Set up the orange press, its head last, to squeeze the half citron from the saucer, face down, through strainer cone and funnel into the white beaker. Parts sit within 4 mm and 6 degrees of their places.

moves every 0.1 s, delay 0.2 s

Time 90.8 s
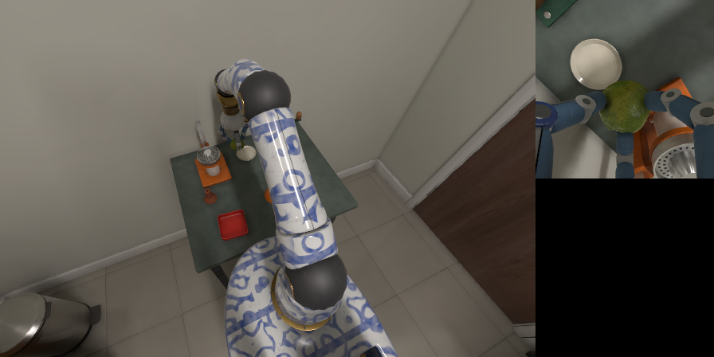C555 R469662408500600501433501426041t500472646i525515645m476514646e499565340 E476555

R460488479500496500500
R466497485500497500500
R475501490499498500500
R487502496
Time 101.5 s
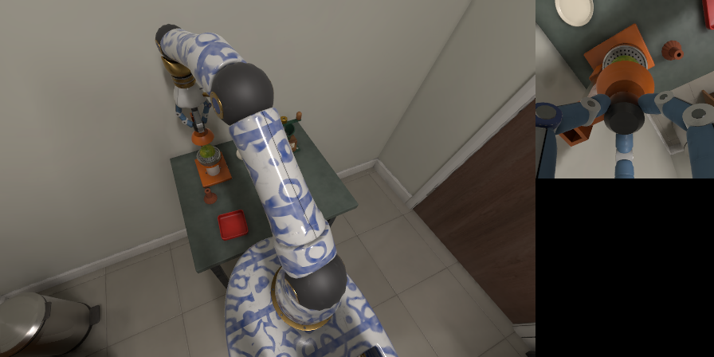C555 R445629394500600500441500419031t500477645i520511646m479512645e491556328 E476555

R500525500
R500522500
R500517500
R500512500
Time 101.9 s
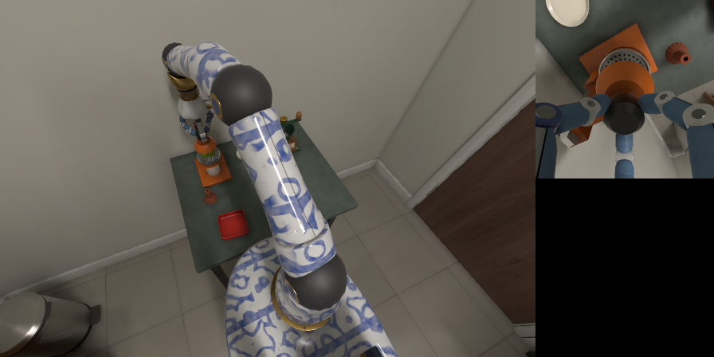C555 R445639394500600500441500419031t500477645i520511646m479512645e491557329 E476555

R500509500t500516493i479489489m521489489
R500505500t500505498i492496497m508496497
R500501500t500499500i501500500m499500500
Rt500499500i501500500m499501500
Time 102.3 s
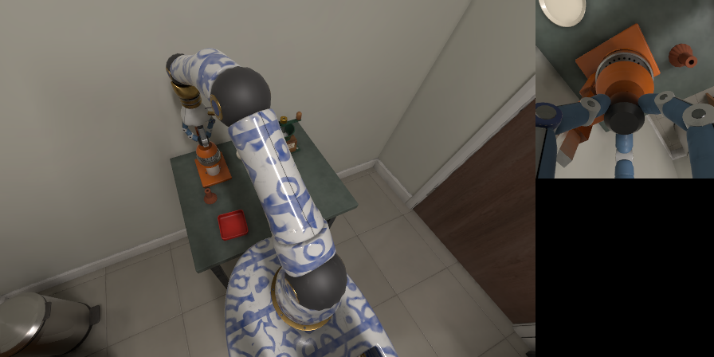C555 R445645394499600501441500419031t500476645i520512646m479512646e490559331 E476555

Rt500499500i501501500m499501500
Rt500498500i501501500m499501500
Rt500494500i506503500m495503500
Rt500492500i507504500m494504500
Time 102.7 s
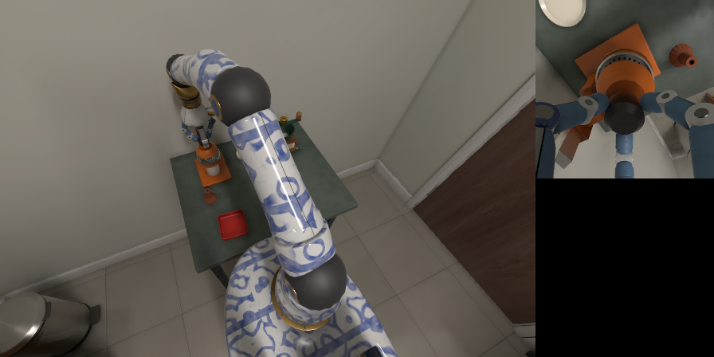C555 R445645394499600501441500419036t500474646i522513646m476513646e490559331 E476555

Rt500494500
hold
Rt500499501
hold
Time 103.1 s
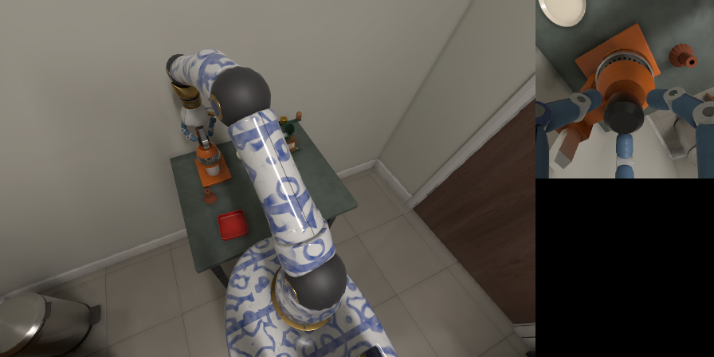C555 R445645394499600501441500419051t500467646i529516646m471517646e490559330 E476555

hold
R500492500
R500485500
R501483499
R502483499t500497500i503502501m498502501
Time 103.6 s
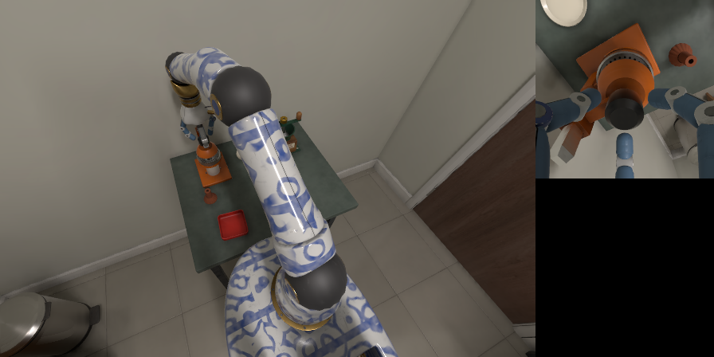C555 R445643394499600501441500419052t500466647i529517646m470517646e490558330 E476555

R508483495t500492500i507505501m493504501
R516484490t500486499i512507500m488507500
R524484484t500484500i514508500m486508500
R530483481499501499500
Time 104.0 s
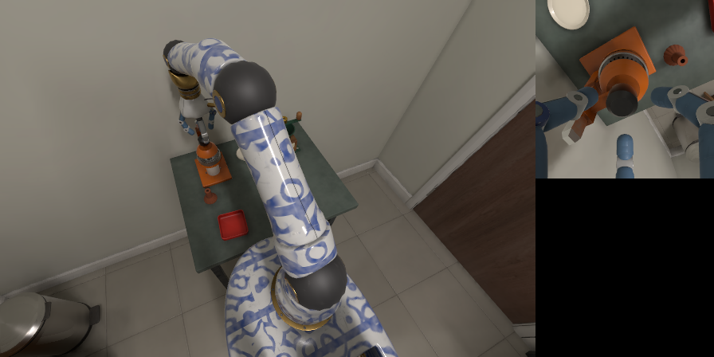C555 R446637393499600501441500419058t500463647i532518647m468518647e492555328 E476555

R534485479t500494500
R535489479t500499500i502501500m498501500
R534492479t500495500i505503500m495503500
R533494480t500492500i507504500m493504500
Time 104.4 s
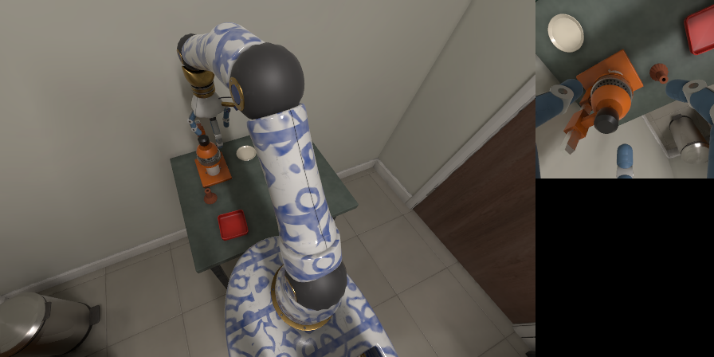C555 R461630384500600501441500420088t500447647i545526647m455526647e501545319 E476555

R526495485m493504500
R517496490
R508498495
R503499498
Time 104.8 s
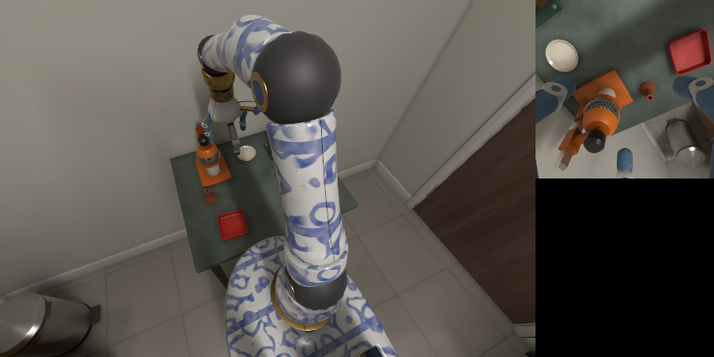C555 R473627377500600501441500419103t500440647i551530647m449530647e508538309 E476555

hold
hold
R499500500500501500500
hold
hold
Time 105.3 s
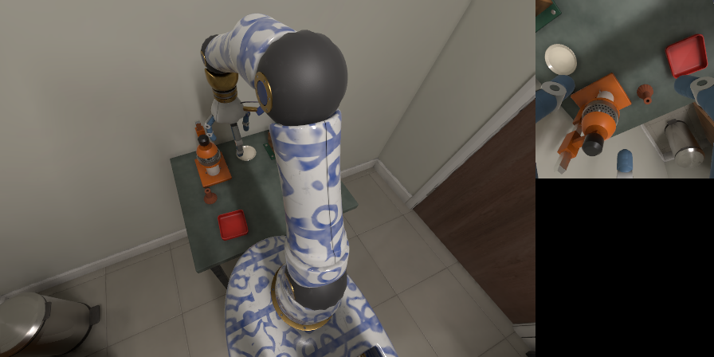C555 R475627376500600500441500420104t500440647i552530647m448530647e510537308 E476555

hold
hold
hold
hold
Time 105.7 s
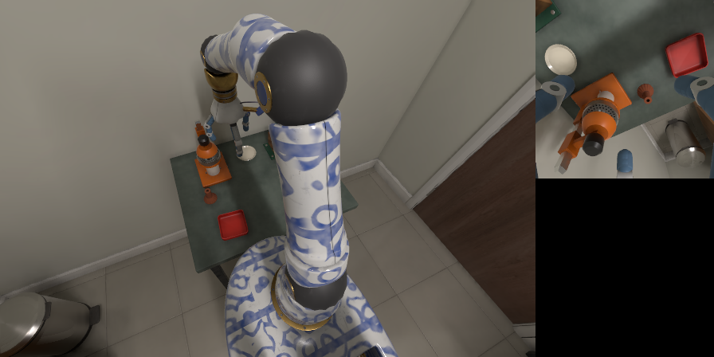C555 R474627376500600500440500420104t500440647i552530647m448530647e509537308 E476555

hold
hold
hold
hold
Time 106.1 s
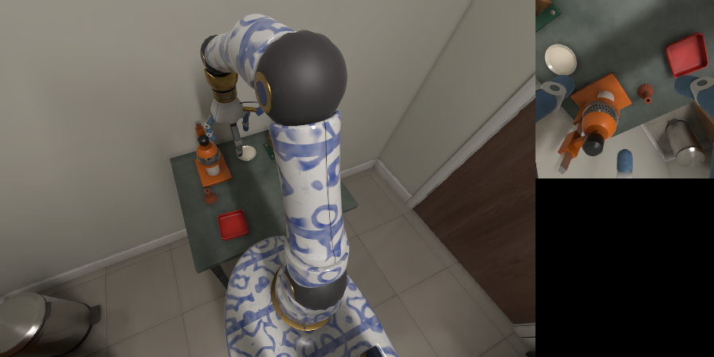C555 R474627376500600500440500420104t500440647i552530647m448530647e510537308 E476555

done
